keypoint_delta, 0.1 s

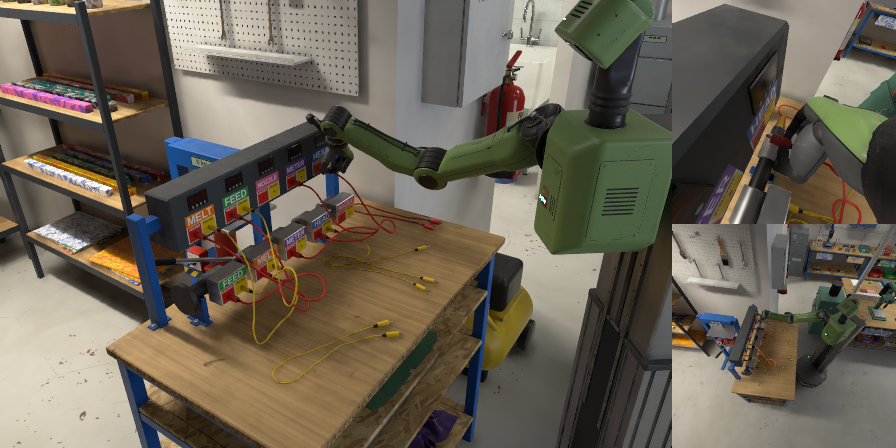R -47 646 1519, -41 91 5, 57 22 79, 2, tips 19 34 105, 18 58 108, 6 45 63, -10 43 56. Base. Camera 855, -2 47 88, 100 3 0

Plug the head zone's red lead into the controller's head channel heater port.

R492496509510504492504502485t503518490i505481486m500500501r500500500
